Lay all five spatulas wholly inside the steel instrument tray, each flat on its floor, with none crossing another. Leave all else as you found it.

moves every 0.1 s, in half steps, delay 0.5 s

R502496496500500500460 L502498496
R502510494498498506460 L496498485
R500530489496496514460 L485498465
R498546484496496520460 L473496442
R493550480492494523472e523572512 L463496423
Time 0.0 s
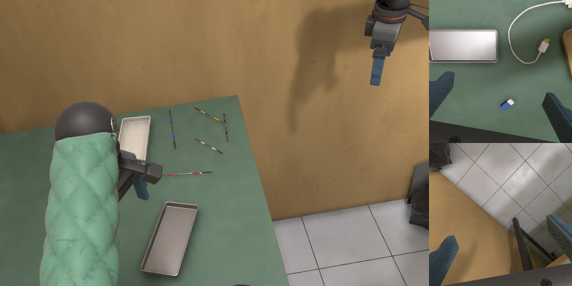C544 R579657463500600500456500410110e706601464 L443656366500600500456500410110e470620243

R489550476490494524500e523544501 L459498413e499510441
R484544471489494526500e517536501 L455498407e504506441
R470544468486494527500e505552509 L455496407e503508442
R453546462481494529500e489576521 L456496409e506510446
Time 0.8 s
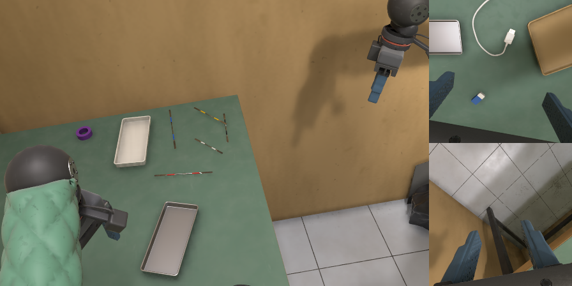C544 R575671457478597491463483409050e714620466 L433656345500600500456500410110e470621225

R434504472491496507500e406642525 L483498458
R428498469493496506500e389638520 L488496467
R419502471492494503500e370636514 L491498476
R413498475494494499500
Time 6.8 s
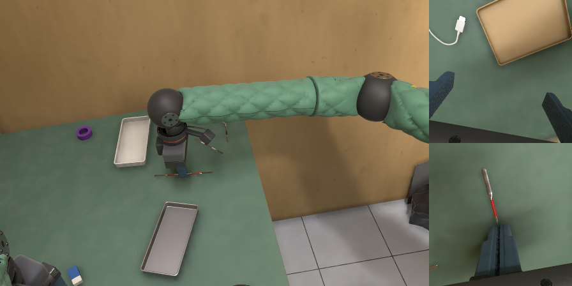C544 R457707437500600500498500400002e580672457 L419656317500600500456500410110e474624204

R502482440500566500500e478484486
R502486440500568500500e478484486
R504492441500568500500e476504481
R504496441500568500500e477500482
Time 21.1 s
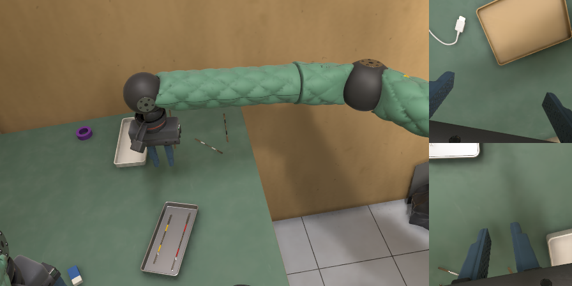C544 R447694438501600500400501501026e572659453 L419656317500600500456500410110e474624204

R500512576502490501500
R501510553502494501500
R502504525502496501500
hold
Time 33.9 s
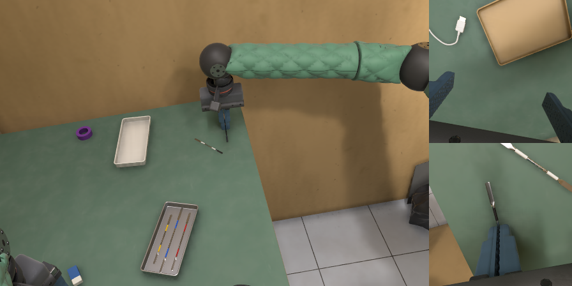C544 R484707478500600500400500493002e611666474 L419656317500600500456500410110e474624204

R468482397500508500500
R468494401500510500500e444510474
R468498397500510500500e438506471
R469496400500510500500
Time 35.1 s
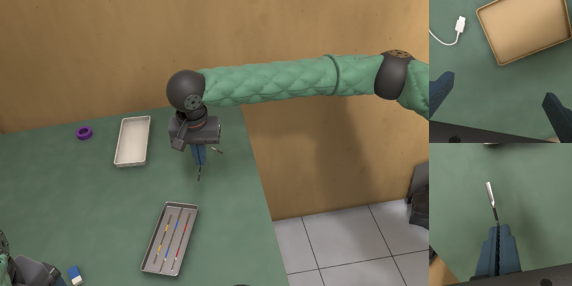C544 R469694431500600500400500509002e589663464 L419656317500600500456500410110e474624204

R479514423499508502500e450512459
R486514446499506502500 L504496502
R495506476
hold
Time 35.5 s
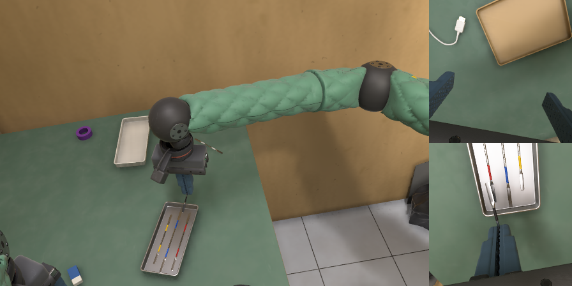C544 R463694412500600500401500515002e577664456 L419656316500600500456500410110e474624204

L504496502
hold
hold
hold
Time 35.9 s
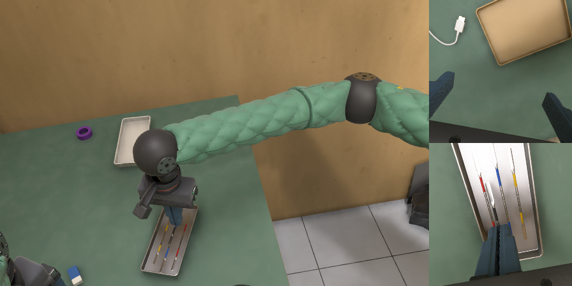C544 R457697394500600500402500522002e568666449 L419656316500600500456500410110e474624205

hold
R505498504 L504496502
hold
hold
hold
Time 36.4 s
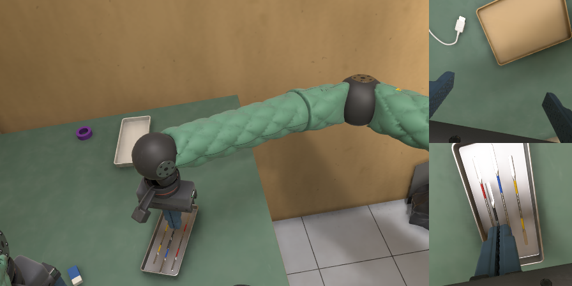C544 R456698392500600500402500522002e568666449 L419656316500600500456500410110e474624204

R500500489
R498504480
R497508481
R498512488
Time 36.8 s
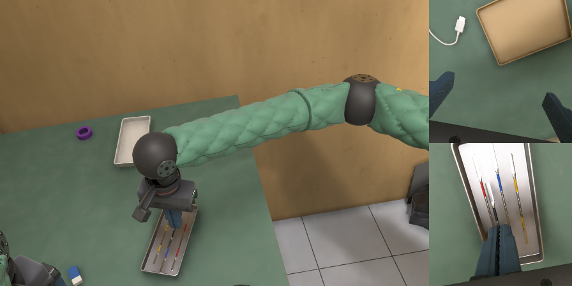C544 R457698393500600500402500522002e568666449 L419656317500600500456500410110e474624205

R502516496
R503520499
R503516499
R503512499
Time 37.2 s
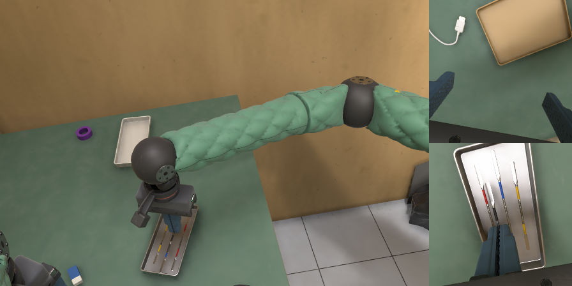C544 R456699390500600500402500522002e567667448 L419656316500600500456500410110e474624204

R502506501
R502502501500500500510
hold
hold
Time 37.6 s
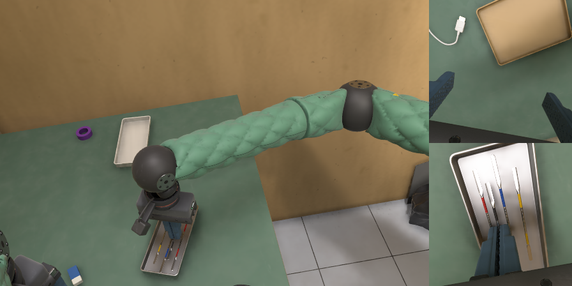C544 R456703389500600500402500522002e566669447 L419656317500600500456500410110e474624205

hold
hold
hold
R504470502
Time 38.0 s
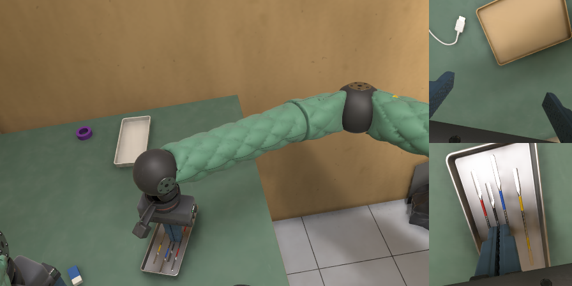C544 R456705389500600500402500522007e566670447 L419656316500600500456500410110e474624204

R505448504500498500500
R509446525500488500500
R515464552500478500514e513482514
R523474582500466500500e531484529
R529484600500456500500e541488535
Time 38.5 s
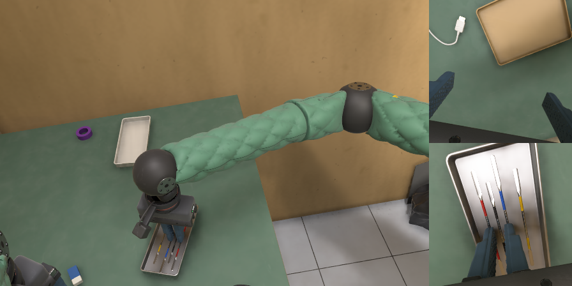C544 R456705389500600500402500522012e566670447 L419656316500600500456500410110e474624204

R529492609500454500500e544496534
R528494608500454500500e543494532
R529496610500452500500e546496531
R531498611500450500500e545498528
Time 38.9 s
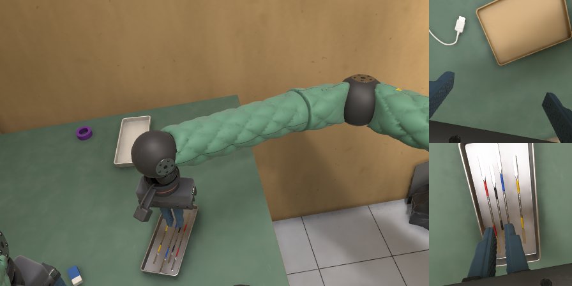C544 R457696394500600500401500514012e569665449 L419656316500600500456500410110e474624205

R531498611500452500500e542498525
R529498609500452500500e533494521
R528504606500452500500e531496518
R529510604500454500500
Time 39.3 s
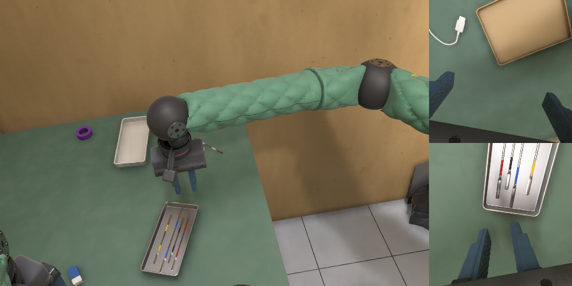C544 R462694414500600500401500484026e580662459 L419656317500600500456500410110e474624204

R523512584502464501500
R517512557502474501500
R510506528
R503498508500496500500
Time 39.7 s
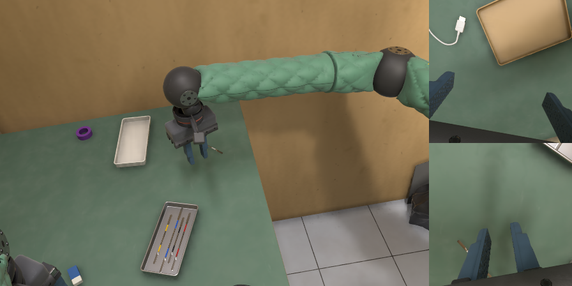C544 R469694440500600500416500446026e591660466 L419656317500600500456500410110e474624204

hold
hold
hold
R503498499
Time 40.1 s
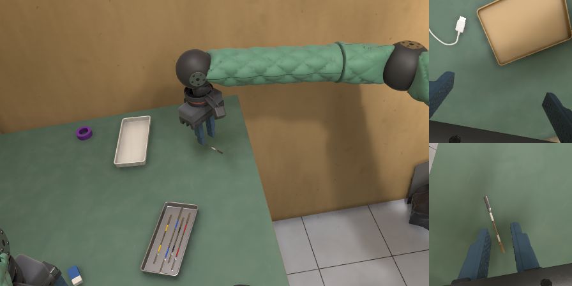C544 R473697459500600500434500425026e599660469 L419656317500600500456500410110e474624204

R502498496
hold
hold
hold
R498518506500498500500
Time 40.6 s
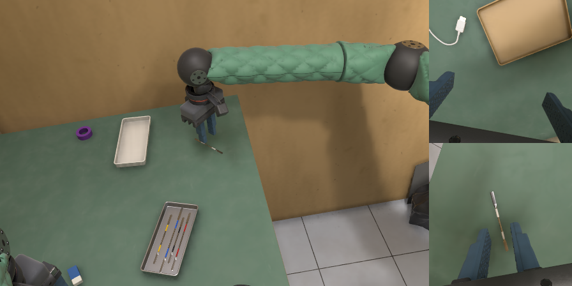C544 R473697460500600500435500424026e599660470 L419656317500600500456500410110e474624205

R495538511500496500500
R496542509
R501530503
R503516499
